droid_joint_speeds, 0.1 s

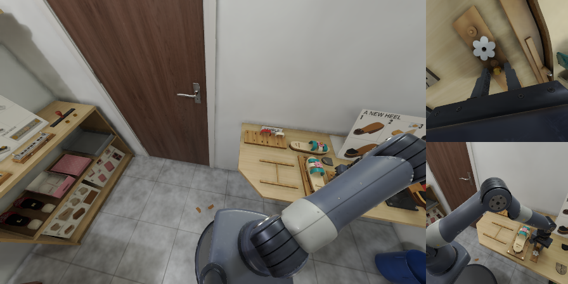R joints 51 66 60 0 53 -34, 423 -444 21, 0 0 -100, 28 96 0, 30. Torso joints 541. Base. Camera 15 165 760, 60 11 -79, 17 -99 0

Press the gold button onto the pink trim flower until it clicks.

[0.00, 0.00, 0.00, 0.00, 0.00, 0.00, 0.73, 0.000, 0.000, 0.000, 0.00]
